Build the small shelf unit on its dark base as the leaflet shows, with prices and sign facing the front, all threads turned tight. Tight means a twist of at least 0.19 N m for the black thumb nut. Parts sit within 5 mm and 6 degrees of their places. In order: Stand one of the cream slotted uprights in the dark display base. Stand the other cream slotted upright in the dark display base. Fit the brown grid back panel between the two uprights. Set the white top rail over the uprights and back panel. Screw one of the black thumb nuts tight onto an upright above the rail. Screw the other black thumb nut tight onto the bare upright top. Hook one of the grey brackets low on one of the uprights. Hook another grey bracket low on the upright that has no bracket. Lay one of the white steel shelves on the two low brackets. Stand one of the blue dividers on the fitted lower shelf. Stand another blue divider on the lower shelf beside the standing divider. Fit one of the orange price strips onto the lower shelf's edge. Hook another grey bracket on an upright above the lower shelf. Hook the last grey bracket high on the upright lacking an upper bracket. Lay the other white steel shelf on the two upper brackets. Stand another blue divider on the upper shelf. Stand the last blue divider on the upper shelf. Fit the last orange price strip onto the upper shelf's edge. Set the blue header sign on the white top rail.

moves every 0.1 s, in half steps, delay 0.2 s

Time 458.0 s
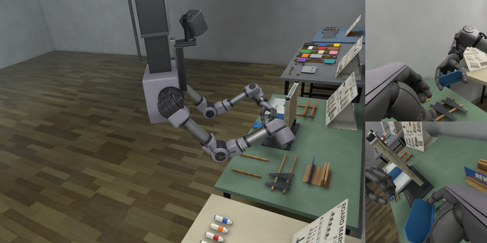C529 R598723581445544571582546535043t514508624i524588626m505545563r488543555l472540550e526711544 L603718614474571435429531563021t515471624i522435625m505436625r489460566l473463559e522712655

R489530567508486497500
R493522550506490498500
R496512524504494498500
R499504508
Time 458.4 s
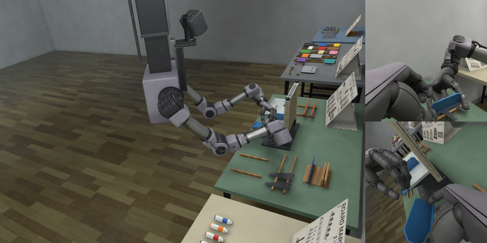C529 R596732599436540566576541550043t514508624i524588626m505545563r488543555l472540550e527709556 L603718614474572435429531563021t515471624i522435625m505436625r489460566l473463559e522712655

hold
hold
hold
hold
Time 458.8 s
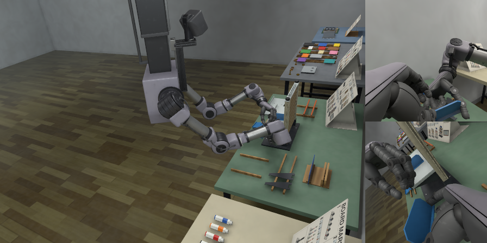C529 R595733602434539565575539553043t514508624i524588626m505545563r488543555l472540550e527709557 L603718614474572435429531563021t515471624i522435625m505436625r489460566l473463559e522712655

L498504496
L496508494
L493512489
L493516485498500498500
L493518483
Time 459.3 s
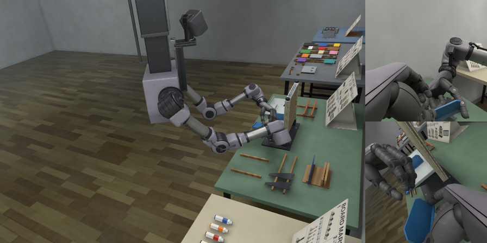C529 R595733602435539565575539552043t514508624i524588626m505545563r488543555l472540550e527709557 L603719613474572435429531563021t515471624i522435625m505436625r489460566l473463559e521712655

L493518483
L493514485
L495514488
L497512490
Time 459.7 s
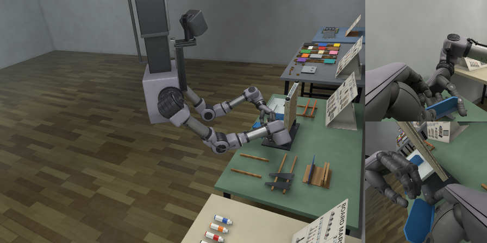C529 R595733602435539565575539552043t514508624i524588626m505545563r488543555l472540550e527709557 L601722610474571435429532563021t515471624i522435625m505436625r489460566l473463559e519713652

L497512490
L497510492
L496506494500498500500
hold
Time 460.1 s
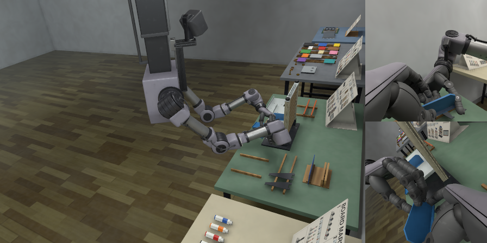C529 R595733602435539565575539552043t514508624i524588626m505545563r488543555l472540550e527709557 L600725608474571435429532563021t515471624i522435625m505436625r489460566l473463559e518714650

hold
L502500500
Lt500498500i500502500m500503500
Lt500496500i500503500m500504500
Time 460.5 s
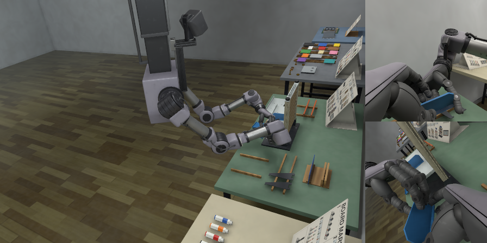C529 R595733602435539565575539552043t514508624i524588626m505545563r488543555l472540550e527709557 L600726607475571434429532562021t515471624i522435625m505436625r489460566l473463559e517715649

Li500503500m500504500
Lt500497500i500503500m500505500
Lt500497500i500503500m500504500
Lt500497500i500503500m500505500
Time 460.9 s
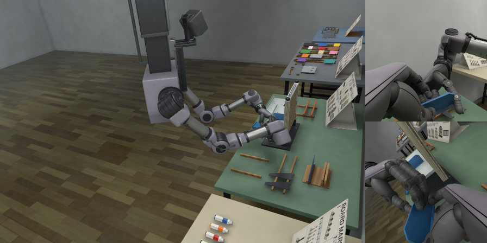C529 R595733602435539565575539552043t514508624i524588626m505545563r488543555l472540550e527709557 L600726607475571434429532562014t515468624i522438625m505440625r489460566l473463559e517715649

Lt500497500i500504500m500505500
Lt500497500i500504500m500505500
Lt500497500i500504500m500504500
Lt500497500i500504500m500501500
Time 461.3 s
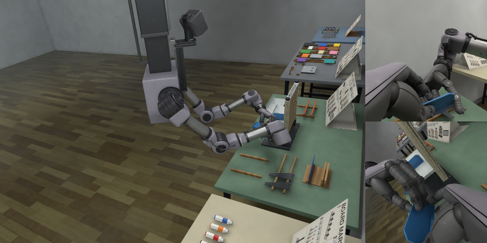C529 R595733602435539565575539552043t514508624i524588626m505545563r488543555l472540550e527709557 L600726607475571434429532562005t515464624i521442625m505446625r489460566l473463559e517715649

Lt500501500i500504500
Li500504500m500500499
Lt501489496i500504498m500507496r500500499
Lt503476491i499509496m500512494r500500497l500500498
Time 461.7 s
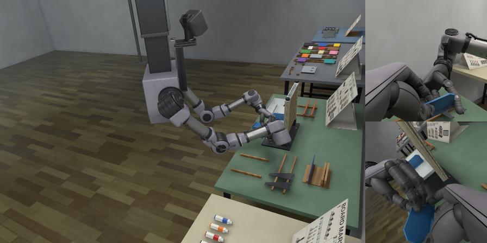C529 R595733602435539565575539552043t514508624i524588626m505545563r488543555l472540550e527709557 L600726607475571434429532562002t515464624i521447625m505447626r489460566l473463559e517715649

Lt504469485i499513493m500516491
Lt504471486r500500497l500500497
Li499514493m500516491r500500497
Ll500500498
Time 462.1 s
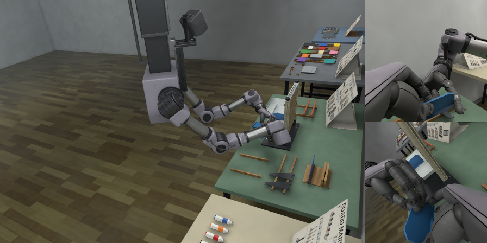C529 R595733602434539565575539553043t515508624i524588626m505545563r488543555l472540550e527709557 L600726607475571434429532562000t515460623i521448624m505448625r489460563l473463557e517715649

Lr500500497l500500498
hold
Lr500499497l500499498
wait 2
L498500502r500499498l500499498
hold
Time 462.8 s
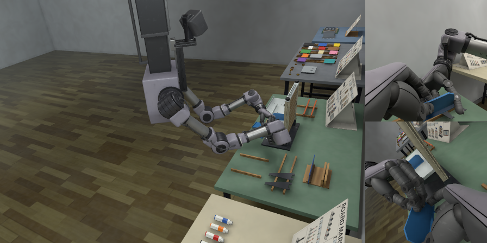C529 R595733602434539564575540553043t515508624i524588626m505545563r488543555l472540550e527709557 L600726607475571434429532562000t515460623i521448624m505448625r488459558l473462553e517715649

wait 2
Rt501512500i499487500 Lr500499500l500499499
Rt500504500i500496500
Rt500499500i500500501
Ri500501500
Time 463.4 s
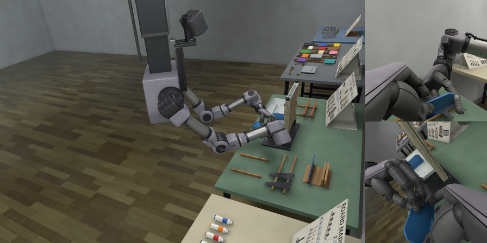C529 R595733602434539564575540553043t515508624i524588626m505545563r488543555l472540550e527709557 L600726607475571434429533562000t515460623i521448624m505448625r488457556l472460551e517715649

hold
Rt500500501i500499500
Rt500498500i500502500
Rt500492500i500506500m500499503r500499503l500499503
